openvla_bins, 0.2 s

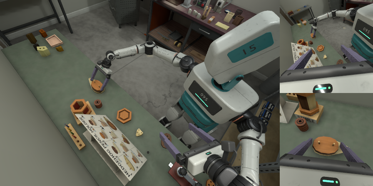R -345 -72 1068, -50 78 37, -71 -62 34, 123. L 151 155 536, -35 -31 88, 93 -18 31, 128. Base. Camera 1789, 7 -54 -84

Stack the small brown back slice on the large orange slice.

132 116 106 129 123 120 246 128 128 128 128 128 128 255 128 128 128
